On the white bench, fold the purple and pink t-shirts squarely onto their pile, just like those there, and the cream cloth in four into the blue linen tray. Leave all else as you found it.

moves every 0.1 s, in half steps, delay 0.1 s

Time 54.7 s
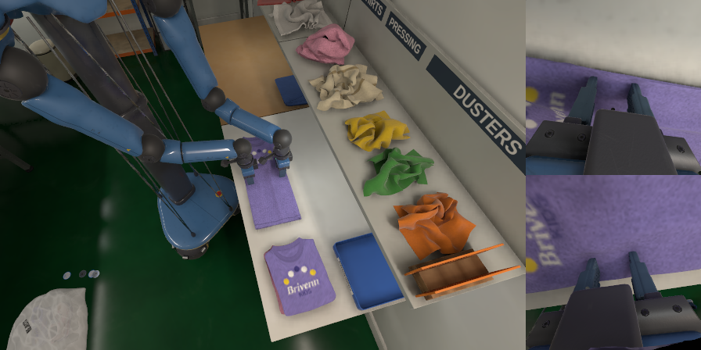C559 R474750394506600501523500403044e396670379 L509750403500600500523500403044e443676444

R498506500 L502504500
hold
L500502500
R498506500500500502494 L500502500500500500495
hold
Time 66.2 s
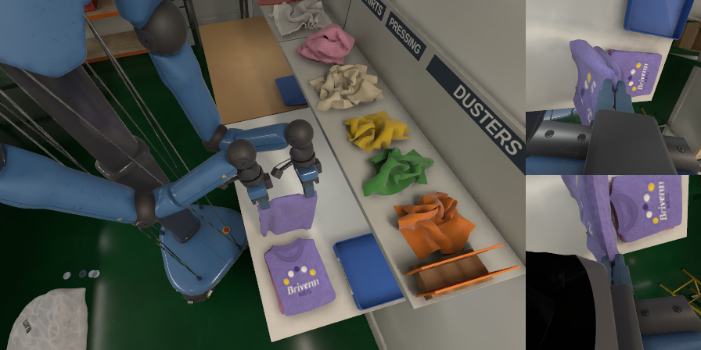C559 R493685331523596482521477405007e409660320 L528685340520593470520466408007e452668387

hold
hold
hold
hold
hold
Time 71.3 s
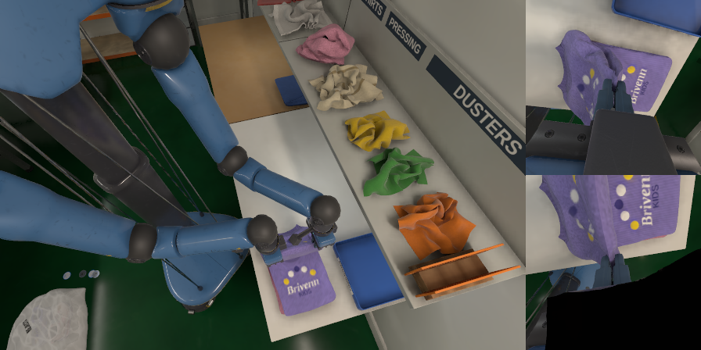C559 R499708297514599496528492404007e412661296 L534709308506600492528491405006e468662359

R490500531 L492500531 B512490500
R492498531 L490500531 B513490500
R492500531 L492500531 B513490500
R493500529 L492500531 B512490500
R493500529 L493500529 B512490500
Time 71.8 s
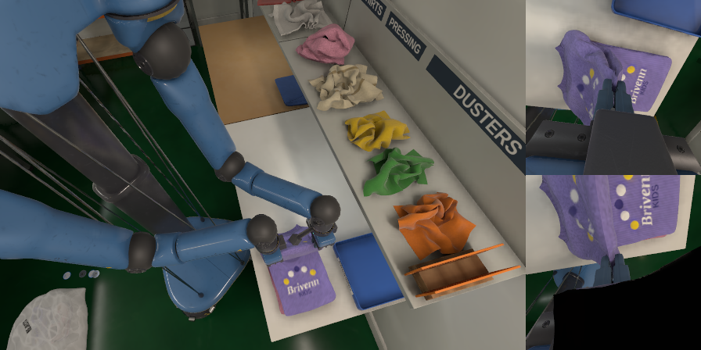C559 R499708297514599496528492404007e413662290 L534709308506600492528491405006e466665356

R493498529 L491498527 B511490500
R493498527 L493498527 B511491500
R493498527 L494500525 B510492500
R494500525 L494500525 B510492500
R495500521 L494500523 B509492500
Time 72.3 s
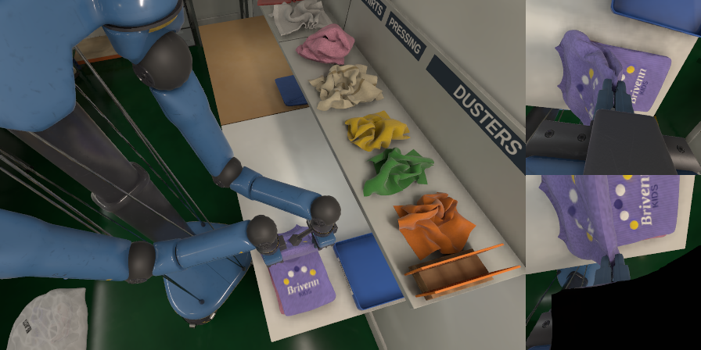C559 R499708297514599496528492404007e414662284 L534709307505600492528491404006e464666352

R496500517 L495500519 B508493500
R496500516 L494500515 B506495500
R496498516 L494498515 B506496500
R496498516 L497498514 B505496500
R497498512 L500500510 B503497500
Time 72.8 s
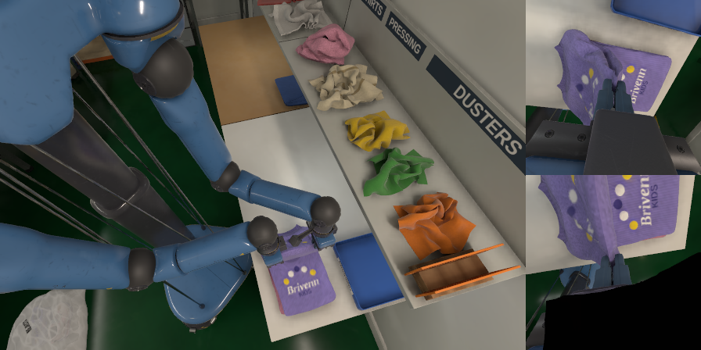C559 R499709297514599496528492404007e414662281 L534709307505600492528491405006e462667349

L499500506 B502498500
R498500501
R500500502
hold
L500500502
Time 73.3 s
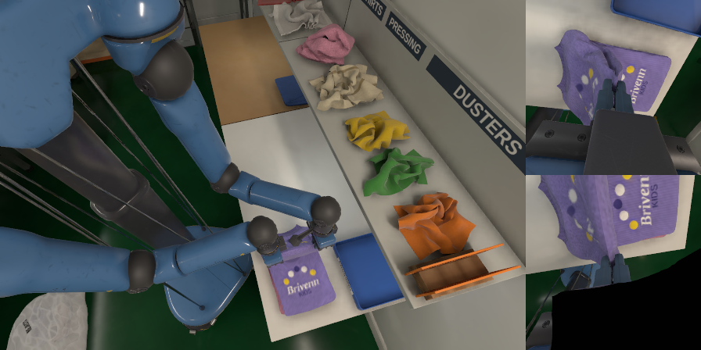C559 R499709297514599496528492404007e415662279 L534709307505600492528491404006e462667348

hold
hold
hold
R501504494 L501504494
R503510488502500500500 L503510488502500500500
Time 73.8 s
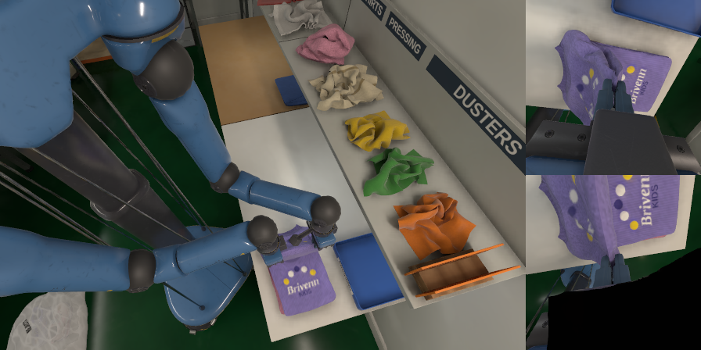C559 R500709297514599496528492404007e415662280 L534709307505600492528491405006e462667348

R504516483503500503500 L506514483503500503500
R508520477 L508520477503500503500
R510522476501500502500 L509522473504500501500
R509522473503500503500 L508522475504500501500
R508520475504500501500 L510520476503500503500
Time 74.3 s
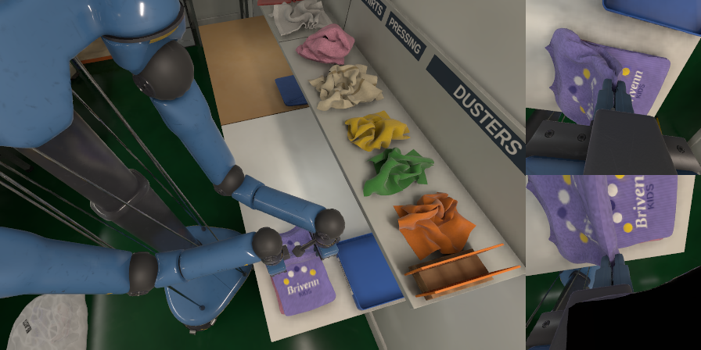C559 R501714291512599498528495404007e416661278 L536714301504600496528495404006e465666345

R508520475504500501500 L508520475503500503500
R506522475 L508520475503500503500
R508522475501500502500 L508522477
R508522477503500503500 L508520475502500500500
R508522475503500503500 L508520475504500501500
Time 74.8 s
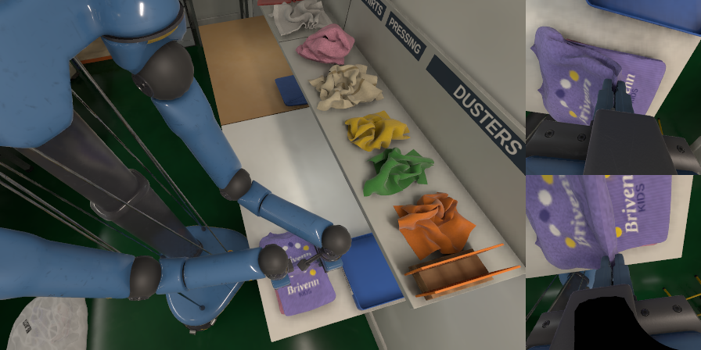C559 R504720284510600501528498404007e418661275 L538720295501600499528499404006e471664340

R508522475504498501500 L508520475503500503500
R508520475504500501500 L508522477503500503500
R508522477501500502500 L508522475504500501500
R508522477501500502500 L508522475
R508522475504500501500 L510522478502500500500
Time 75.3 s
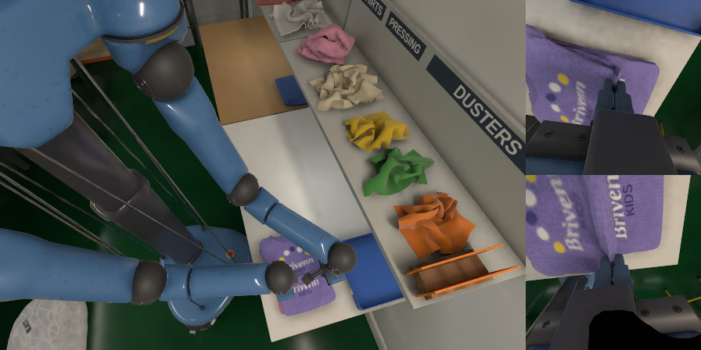C559 R506726278508600504529502404007e422659272 L541726288499600502528502404006e477661334

R508522475 L510520478504500501500
R510522476502500500500 L508520475
R510520478503500503500 L508522475502500500500
R508520475 L508522475502500500500
R508520475502500500500 L508520475504500501500
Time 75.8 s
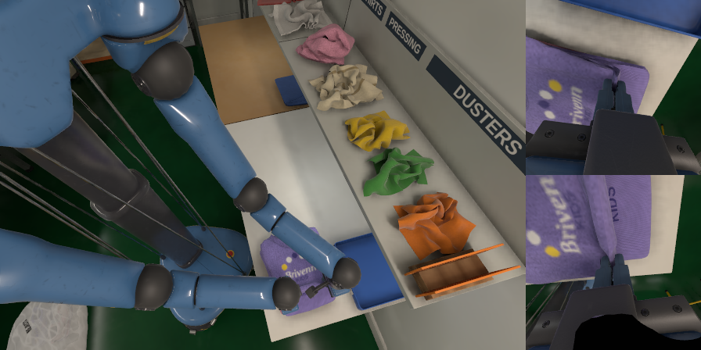C559 R508733270506600507529505404007e427656269 L543733281499600505528506404006e483656327

R508522475504500501500 L508520475
R508520475504500501500 L510520476502500499500
R508518477504500501500 L510518476504500499500
R507516479 L508516477504500501500
R504514483502500500500 L507514481
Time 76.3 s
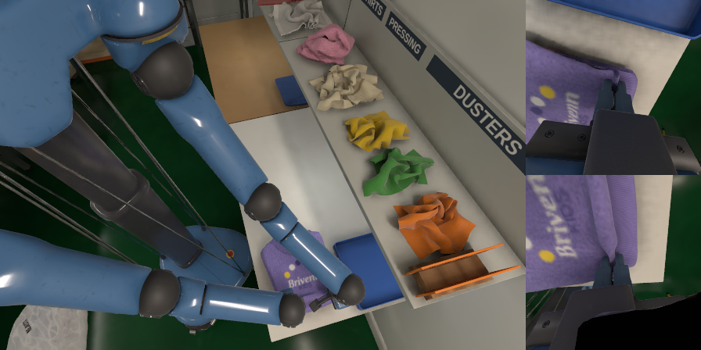C559 R511738264505599511529509405008e433652266 L546738274498600510528510405007e492646317

R503514486 L505514487500500500500e543434459
R502512490 L502512492e530452472
L501512496
hold
hold
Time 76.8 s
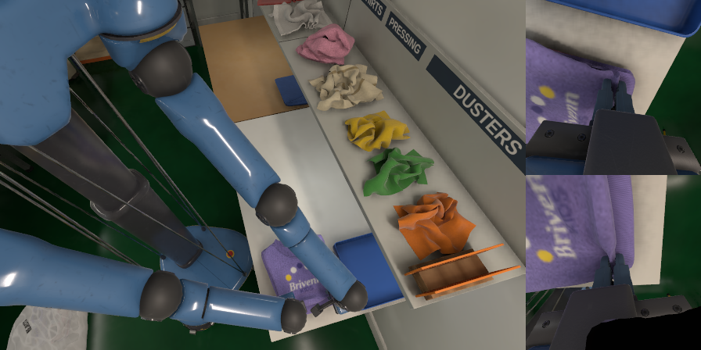C559 R511739262505599512529510405008e436650264 L546739272498599511528511405008e500632308

hold
hold
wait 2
R501508496500500500514 L500512498498498500514
R500502498 L500510498e487526511
R500496500498500501500 L500508498e479538519
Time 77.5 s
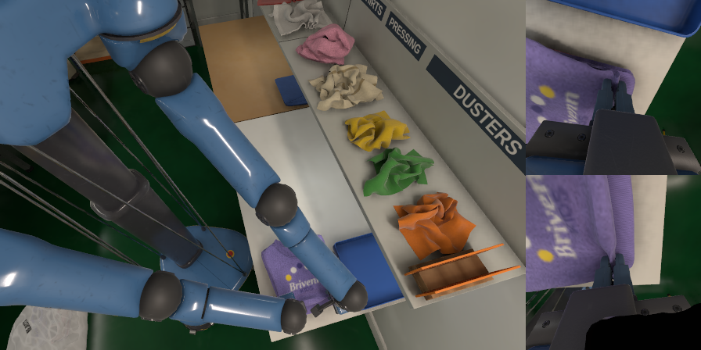C559 R511739262505599513529511405008e436650264 L546739272498599511529511405008e500632308

R500498500 L500506498e484528515
R500500500 Le494514507
Le500504502
Le500502500
Le500502500
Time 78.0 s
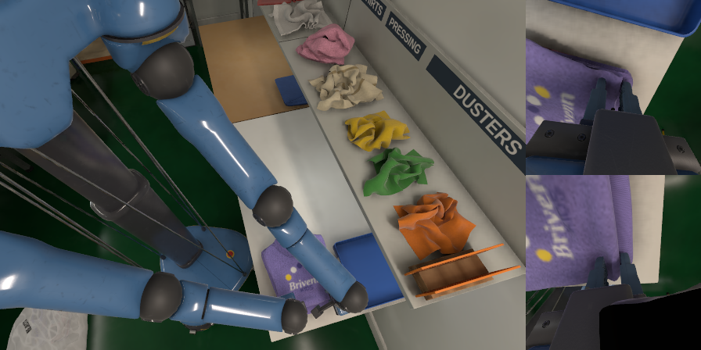C559 R511738262504599512529510405022e435650264 L546739272498599510529511405022e497637310

Le500504500
Le500504500
R500500500 Le500504500
Le500504500
Le500502500
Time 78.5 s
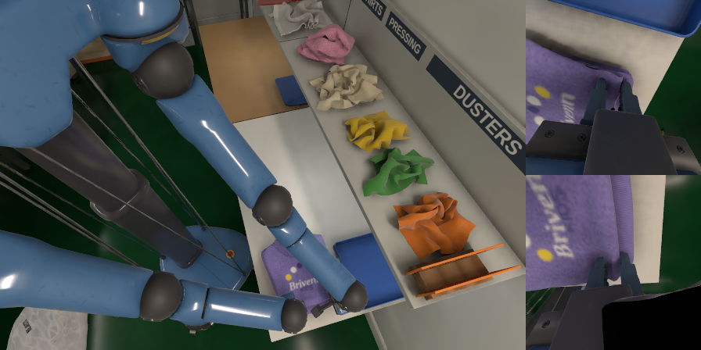C559 R511738262504599512529510405022e435651264 L546739272498599510529510405022e497637311

Le502500499
Le502500499
R500496498 L500498498
R502480492496500499500 L502482492496500499500
R503464488492500498500 L502466490492502498500
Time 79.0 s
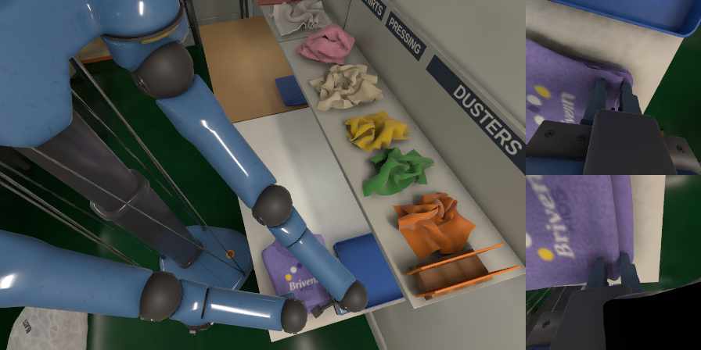C559 R511737262504599511529510405022e435651264 L546738271498600510529510405022e497637311

R498450491491500496500 L501452496488508497500
R491442496492500492500 L499442504488518497500
R477446501494500490500 L492444523490526498500
R464452503498502491500 L488450540490532498500
R457460506500502492500 L483460551492536498500
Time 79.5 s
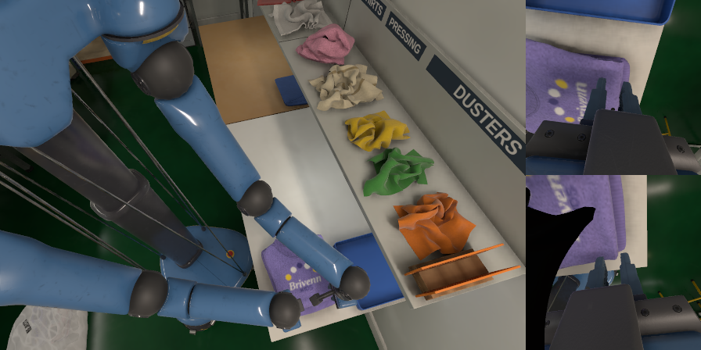C559 R508723260511599504529501404022e424657266 L546725274501600500514500401022e486652323

R455466507500500492500 L482464555494536499500
R458472510500500494500 L484468556495534497500
R466474512501502494500 L484472556493534494500
R470476511501502496500 L483476553493534494500
R472476512500502498500 L483476553494534492500
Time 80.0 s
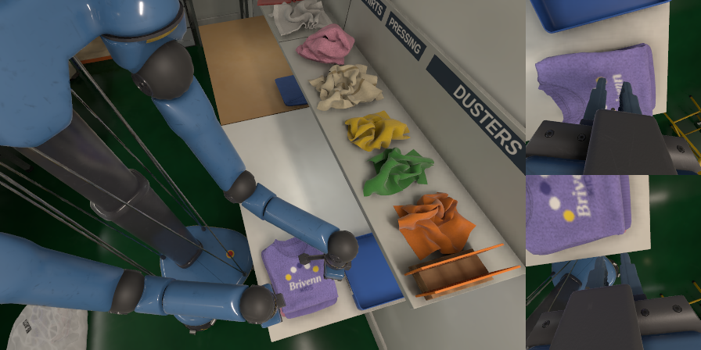C559 R498715263518598504528499404022e409664268 L542717287503600493484494402022e475662337

R474476512500502498500 L482476555494534490500
R474476512 L480476555494534490500
R474478514502500499500 L478478554494534492500
R476478515503502497500 L478480556494534492500
R476480513 L476480556494534490500
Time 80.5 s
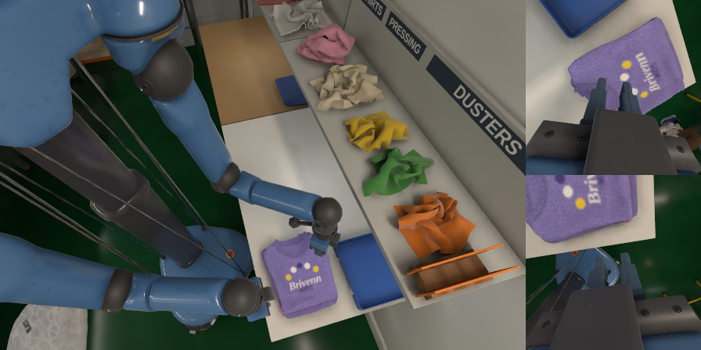C559 R490708267520598505526500404022e401666269 L536709304508598483449490415022e463667348

R478482513500502498500 L475482558494534490500
R478484515500502498500 L475484560494534492500
R479486517500502498500 L475486560494532492500
R481488518501500496500 L472488561494532490500
R484490517503500497500 L472490563494534490500
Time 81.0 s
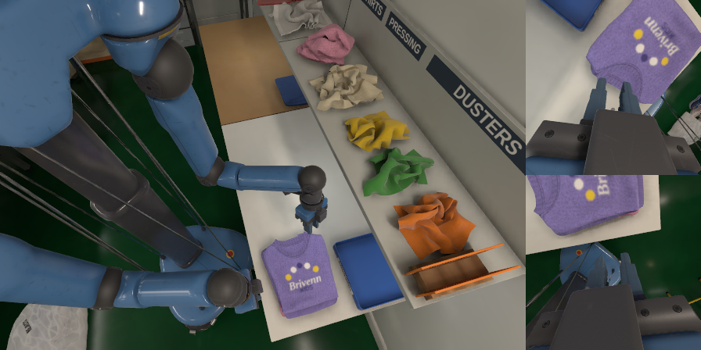C559 R484703271523597505524499403022e394668270 L530705321510596474424490436022e450668355

R485490517502502499500 L473492559496532493500
R488494516500502498500 L476496554496528493500
R493498513 L481498543497522495500
R495500511 L486498532497516495500
L491500518499510498500
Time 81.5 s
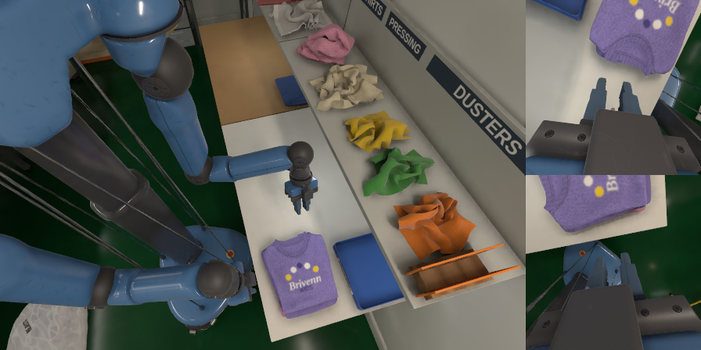C559 R481701275525597506523500403022e390668271 L523703335509594467409494459022e442668357

hold
hold
R500502506502508500500 L502506500502500500500
R501504513503516503496 L504514501504500499496
R501506519503524505500 L506522501506502500500
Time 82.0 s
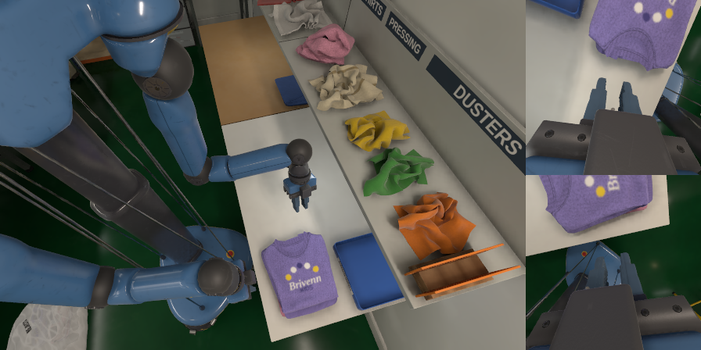C559 R481702277525597506519501402022e390668271 L523704337508594467408494462022e441668356

R502510523503530505494 L510528502508504500493
R502514523505532505500 L512528503509504498500
R504516524505532505496 L512528501509502498495
R502518523504532507500 L512528501509502498500
R503518521504530507500 L515528500509504498497
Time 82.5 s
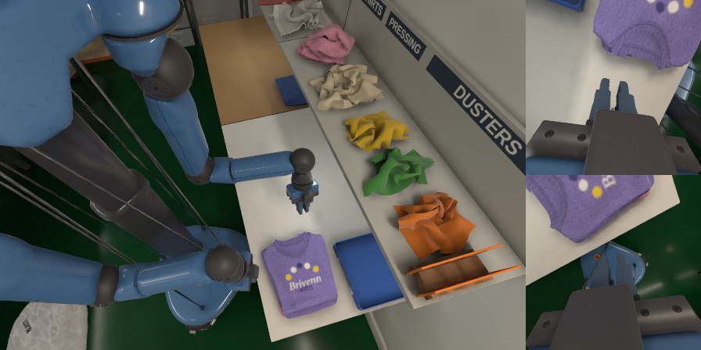C559 R482705283521598503490505401013e392668272 L526712337508596474407498464013e442668357

R503520521505532505500 L515526500506504500500
R503522521505532505496 L516526502506502500500
R503522519505532505500 L516528502509502498500
R501524519505532505500 L516526500509504498497
R501526519504532507500 L519524499509504498500
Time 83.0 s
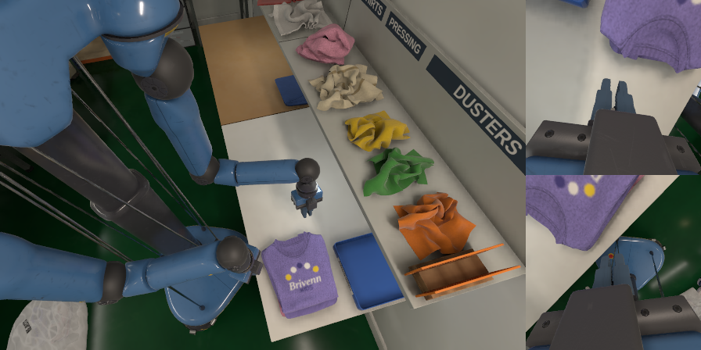C559 R483712289515599501460508409007e396667274 L530720337508598481406502467004e445669357

R504526517504532507500 L519526499509504498500
R504526517505532505500 L519526499508504500500
R502528515505532505493 L519526499508502500495
R502528515505530505500 L519526499506502500500
R504528516502530507500 L521526497506502500500
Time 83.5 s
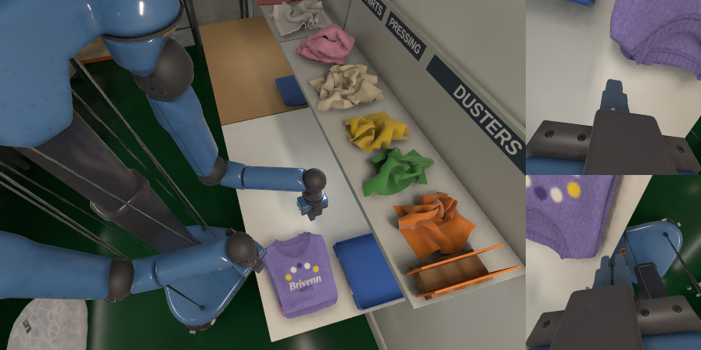C559 R484719293510600502433508426007e400666275 L535727337508599489405505470000e451668356

R504532516500532506500 L528524495508502502500
R504534516500532506500 L531526493507500506500
R503538513500532506500 L534526486504500507500
R503542513500532506500 L534526480504500507500
R503542511500530506500 L528520472506500508500
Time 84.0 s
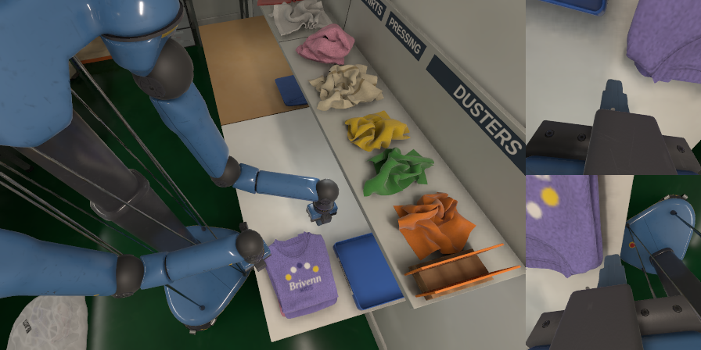C559 R485728297504600500415504448000e405665277 L543734335505600494404503472000e462667353

R502540507500528506500 L521516464507500506500
R501538504499522504500 L520510451505500503500
R499536504500514500500 L518506443504500501500
R500528502500510498500 L513504448504500501500
R500518500500506500500 L508502459
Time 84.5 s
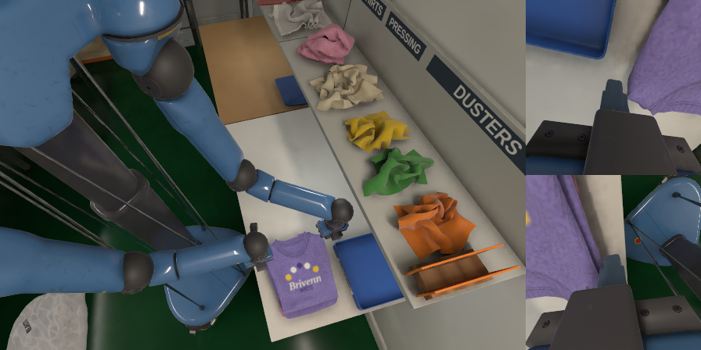C559 R485740299500600500405500470000e410663279 L550739322500600500404500472000e475663347

R500508500500504500500 L506498477
hold
R498500501
hold
hold
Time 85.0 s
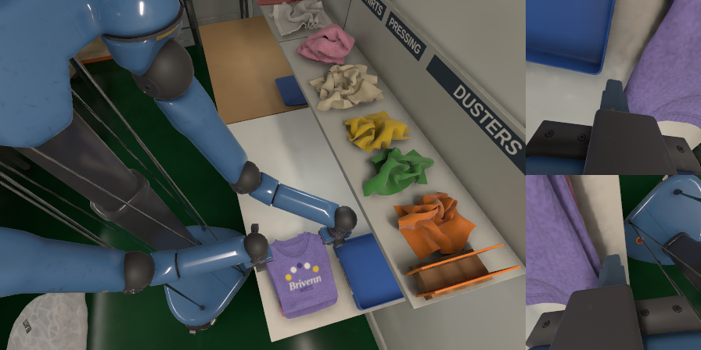C559 R485742299500600500404500472000e411663279 L551739317500600500404500472000e478662345

hold
R502500500 L496500499
R506500501 L490502498
R508500502 L485502494
R510500502 L481500493
R512498503 L479500495
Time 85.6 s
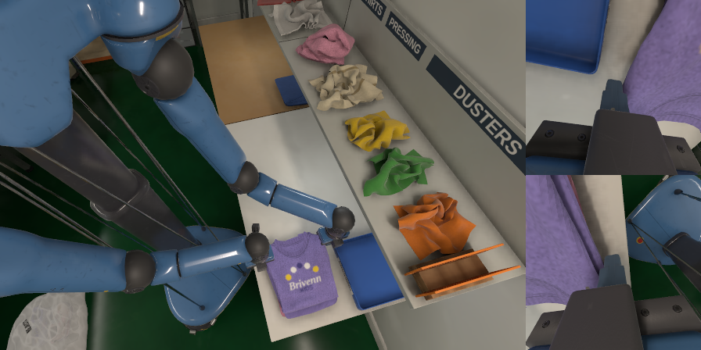C559 R486742299500600500404500472000e412663279 L549739317500600500404500472000e476663345

R512498503 L479502495
R510500502 L481500493
R509500504 L481502493
R509500504 L481500493
R510500502 L483500496
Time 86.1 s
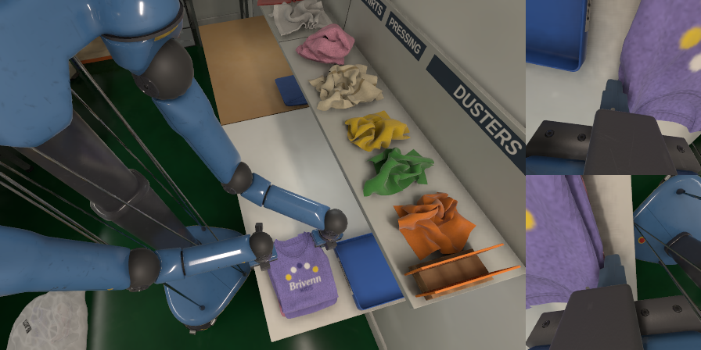C559 R489743300500600500404500472000e415661280 L544739315500600500404500472000e471664346

R508500502 L486502497
L490502498
hold
hold
hold
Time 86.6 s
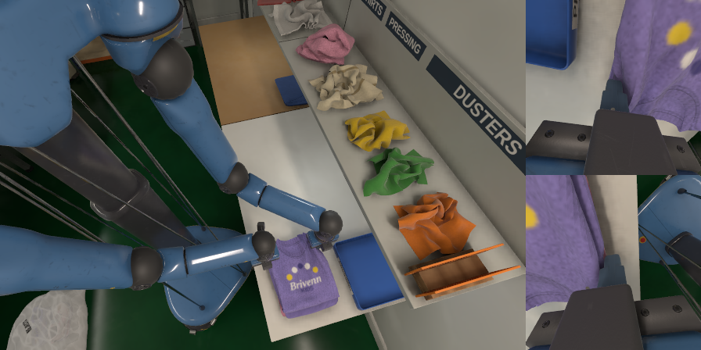C559 R491743301500600500404500472000e417660281 L540739314500600500404500472000e469665346

R502500500
R496498499 L507500506
R483496496 L524496520
R469488490500494498500 L526490537499500498500
R466474487501484494500 L508482551495500495500
R469458482500476492500 L486472563492500492500
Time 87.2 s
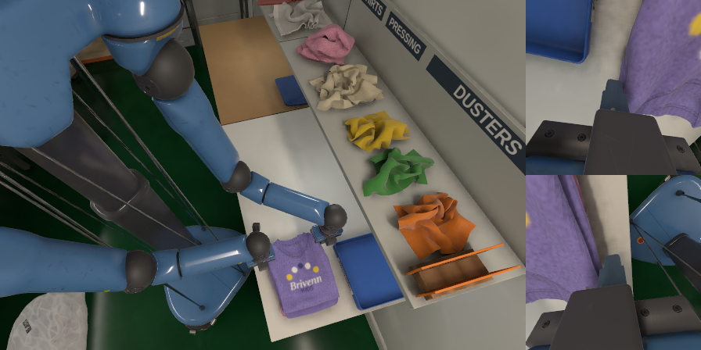C559 R486740299501600500405501469000e412663279 L544738320501600499404501472000e470665347

R477444478500470490500 L474462570490500489500
R483438477500468490500 L470460565490500489500
R487444478500468490500 L474462547490498491500
R491452479498466491500 L480464532491498496500
R493458480496466493500 L482466522492498500500
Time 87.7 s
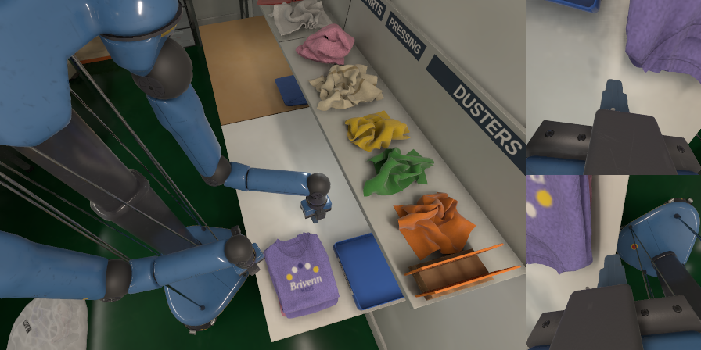C559 R481727294510599502417510446000e398667275 L538729335509599490405506471000e455668355

R492460482495466495500 L484466517491496502500
R490462481495468495500 L480466516491496502500
R490462483496468493500 L478466515491496502500
R490466483496466493500 L476466513489496501500
R492468484494466492500 L477466509489496501500
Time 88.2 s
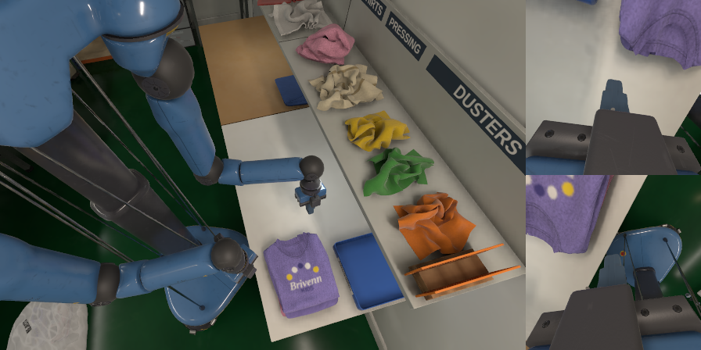C559 R478714289517599503442512419000e391668273 L532718341509598481406502467000e448669356

R494468484494468492500 L476466506491496502500
R494472484495468495500 L476468504491496502500
R495474486495466495500 L477468502491496502500
R497478487496468493500 L475468500491496502500
R499484489496472493500 L478470499491496502500
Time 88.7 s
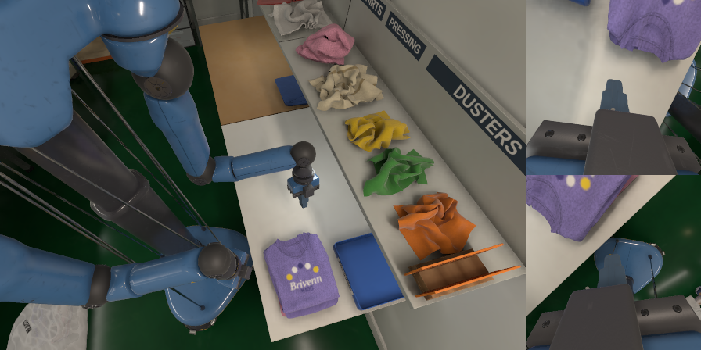C559 R477706284522597504472511405000e387668272 L526709342508596472407497463000e443669356

R498488491497476495500 L480476497493496502500
R500490494497482497500 L484484496493498502500
R501496496499488498500 L490490498
R502498499
L500498500
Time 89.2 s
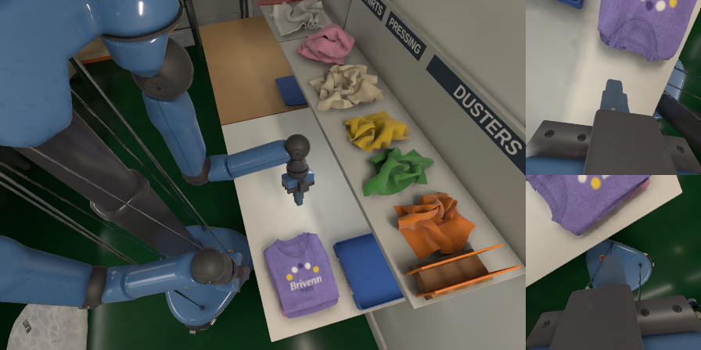C559 R476704282525597506490509401000e385668271 L521704342508594467408494461000e440668356

hold
hold
B500501502
B498504509
B495508519
B492512529
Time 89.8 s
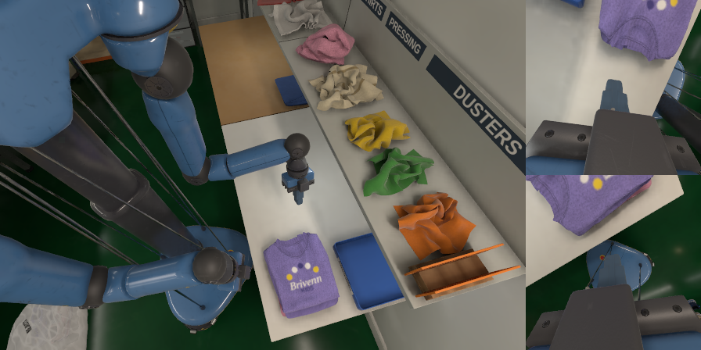C559 R477704284525597507491509401000e386668272 L521704344508594468408494460000e440668357

B489516538
B487521547
B485524556
B483526563
L500500502 B481528569
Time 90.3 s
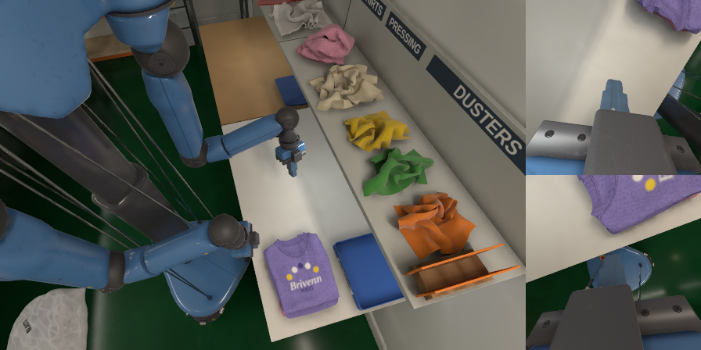C559 R484704309524597511507509401000e395668282 L518704375513594469416494446000e435668375

B480530573
B479531576
B478531577
B478532578
B479532576
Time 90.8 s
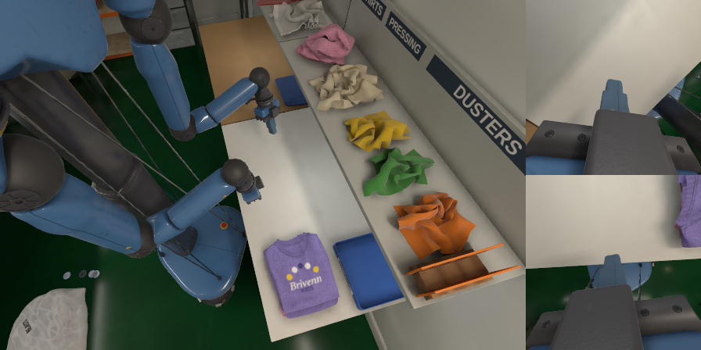C559 R485704349520597516532509406000e407668304 L501704422520594473432494427000e419668404

B480530573
R499500498 B480528569
B482526564
B485524557
B487520549
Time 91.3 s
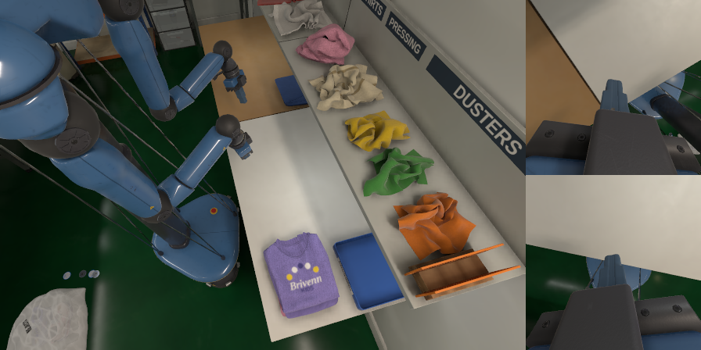C559 R473704397515597521559509420000e412668327 L466704471528594481458494410000e396668427

R502500499500500500500 B489517541
R503500497 B492513532
B495509521
B498504510
hold
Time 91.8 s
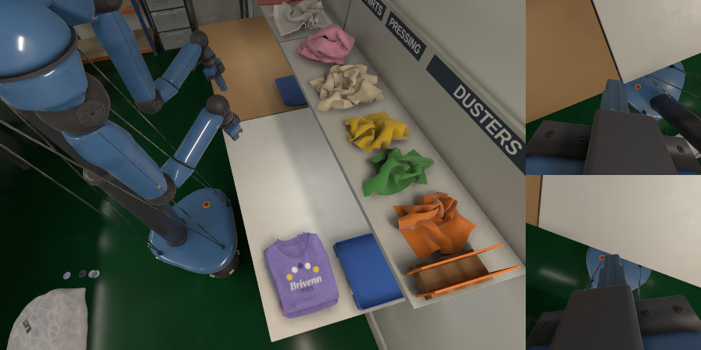C559 R462704417512597523570509429000e413668339 L445704490530594485471494405000e383668435

hold
hold
hold
hold
hold
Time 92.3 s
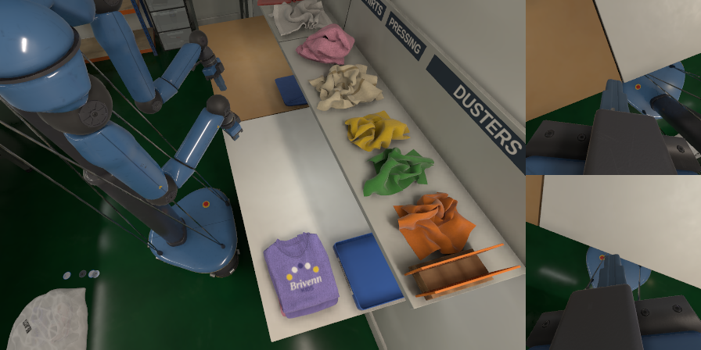C559 R463704417511597523570509429000e413668339 L445704490530594485471494404000e382668436

hold
hold
L504498499500500500510
L515490498504506499507
L532480496511512497510
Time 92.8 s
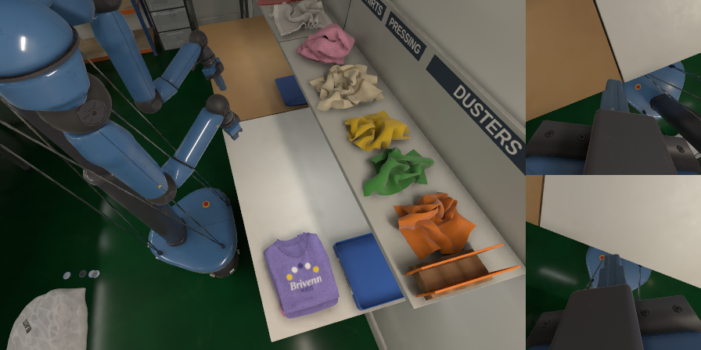C559 R462704417511597523570509429000e413668339 L445704490530594485471494404000e382668436

L551468494516518494500
L564458491518524492516
L568454490521526491500
L566456490523526491519
L565456489523524491500
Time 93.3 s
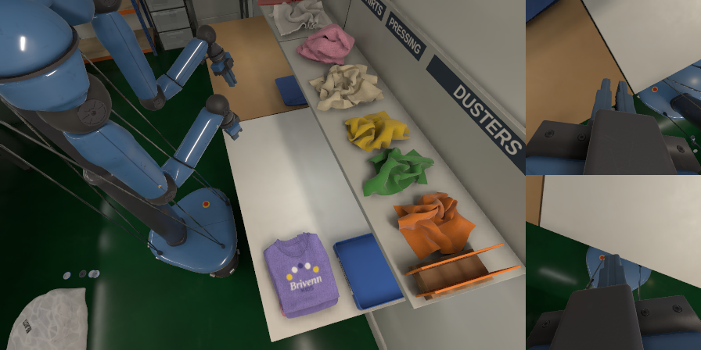C559 R462704417511597523570509429000e413668339 L458696488533594493456508410010e386669440

L562456491521526491506
L558456492521526491500
L554458491521526491507
L550458490521526491500
L546458489523524491505
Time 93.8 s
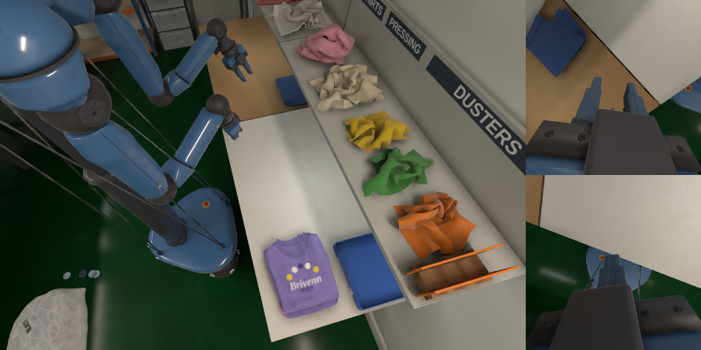C559 R462704417511597523570509429000e413668339 L476683485541591504436532430035e393668445

L540458487523524491500
L536458488523526491500
L532460489523524491500
L528462486523524491500
L526462486525524492500
